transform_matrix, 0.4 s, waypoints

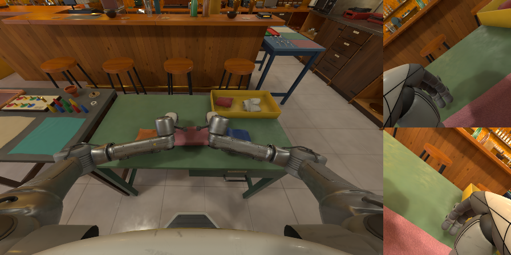R 638 -103 827, 20 -1 -98, 98 0 20, 46, tips 13 19 134, 25 81 135, 6 81 135, -11 81 131. L 634 98 827, 20 0 -98, -98 0 -20, 46, tips 13 -18 134, 25 -80 135, 7 -80 135, -11 -81 131. Base. Head 0 50. Camera 132 0 1415, 64 0 -77, 0 -100 0
right matrix: 0.005 0.979 0.204 0.638 1.000 -0.003 -0.010 -0.103 -0.009 0.204 -0.979 0.827; gripper: 0.046; thumb: 0.013 0.019 0.134; index: 0.025 0.081 0.135; middle: 0.006 0.081 0.135; ring: -0.011 0.081 0.131
left matrix: -0.002 -0.979 0.204 0.634 -1.000 0.002 0.002 0.098 -0.002 -0.204 -0.979 0.827; gripper: 0.046; thumb: 0.013 -0.018 0.134; index: 0.025 -0.080 0.135; middle: 0.007 -0.080 0.135; ring: -0.011 -0.081 0.131
base: 0.000 0.000 0.000
head: -0.002 0.871

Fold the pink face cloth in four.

right matrix: 0.010 0.975 0.223 0.618 1.000 -0.010 -0.001 -0.106 0.001 0.223 -0.975 0.825; gripper: 0.036; thumb: 0.014 0.025 0.133; index: 0.025 0.078 0.135; middle: 0.006 0.080 0.135; ring: -0.011 0.078 0.131
left matrix: -0.069 -0.976 0.208 0.633 -0.998 0.068 -0.012 0.095 -0.003 -0.208 -0.978 0.824; gripper: 0.038; thumb: 0.013 -0.023 0.134; index: 0.025 -0.078 0.135; middle: 0.007 -0.079 0.135; ring: -0.011 -0.078 0.131
